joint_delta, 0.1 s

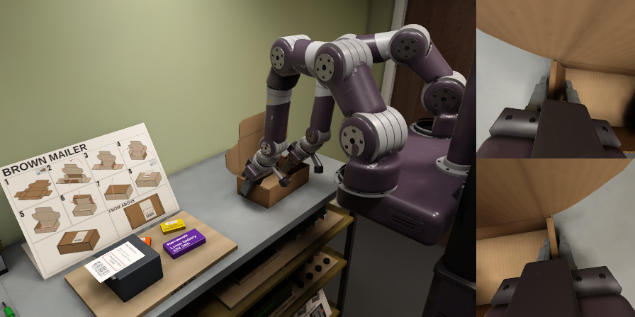R joints -18 42 46 86 27 -31 -14, 502 -96 25, 59 -5 -81, 5 -99 10, 17. L joints -12 39 42 92 14 -21 -3, 488 118 38, 47 -1 -88, -1 -100 1, 35. Torso joints 780. Base. Camera -253 846 682, 66 -60 -46, -69 -73 -3

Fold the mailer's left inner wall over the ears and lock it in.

R498515509488493475506498 L447536502506676371380465 B500500500
